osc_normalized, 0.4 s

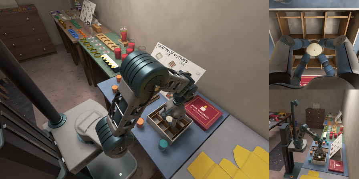R 429 -227 68, 0 0 -100, 75 66 0, 40, tips 0 -29 157, 30 0 158, 0 30 157, -29 0 157. Base. Camera 18 -337 694, 48 49 -73, 74 -67 4

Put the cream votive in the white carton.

[0.000, 0.000, 0.000, 0.000, 0.000, 0.000, 0.38, 0.000, -0.100, 0.027, 0.157, 0.000, 0.055, -0.013, 0.147, 0.052, -0.149, 0.000, 0.054, 0.000, 0.000, 0.000]
